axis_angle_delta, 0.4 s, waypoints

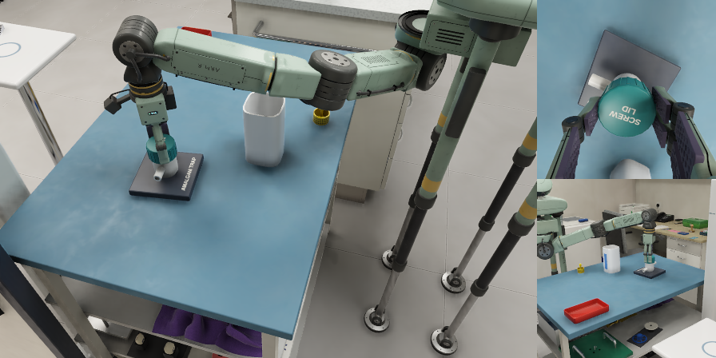R 673 477 98, 0 0 -100, 64 -77 0, 59. Base. Camera 183 1042 748, 27 -63 -73, -92 -39 0

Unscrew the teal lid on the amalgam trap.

position: 0.1 0.0 -0.2; rotation: 0.00 0.00 1.00 51.3; gripper: 5.0
base: 0.0 0.0 0.0
